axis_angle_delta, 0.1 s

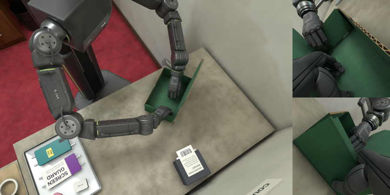R 553 -120 27, 33 16 -93, -4 99 16, 15, tips 14 27 104, 17 54 105, 4 54 105, -10 55 102, -23 54 92. L 529 26 16, 14 2 -99, -21 98 -1, 40, tips 12 -13 104, 18 -66 105, 3 -66 105, -11 -66 102, -23 -68 91. Base. Camera 597 -437 950, -17 36 -92, 88 48 3

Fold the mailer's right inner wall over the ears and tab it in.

right position: 0.1 -0.1 0.3; rotation: 0.74 -0.17 -0.65 0.3; gripper: 0.0; thumb: 0.2 2.9 -1.3; index: 0.0 -1.6 -0.5; middle: 0.0 -1.1 -0.4; ring: 0.0 -0.4 -0.1; little: 0.0 -0.1 0.0
left position: -0.1 0.1 -0.9; rotation: 0.96 0.26 -0.12 0.9; gripper: 4.3; thumb: 0.0 0.0 0.1; index: 0.1 -0.5 0.1; middle: 0.0 0.0 0.0; ring: 0.0 0.1 0.0
base: 0.0 0.0 0.0
